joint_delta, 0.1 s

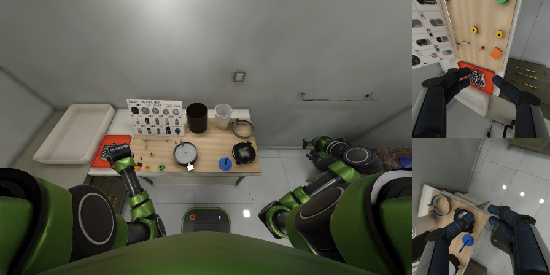R joints 55 4 130 50 -100 118, 404 -498 1216, 32 -15 -94, -87 -45 -22, 24, tips 0 -21 145, 12 20 146, -12 20 146. L joints 29 -8 118 -23 -110 -33, 407 449 1062, 48 30 -83, -88 13 -47, 39, tips 0 28 146, 12 -27 147, -12 -27 146. Torso joints 830. Base. Head 0 58. Camera 101 -1 1822, 53 0 -85, 0 -100 0

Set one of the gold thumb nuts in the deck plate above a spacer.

R500500500500500500501t500500500i500500500m500500500 L528490484626500691501t500500500i500500500m500500500 B500500500
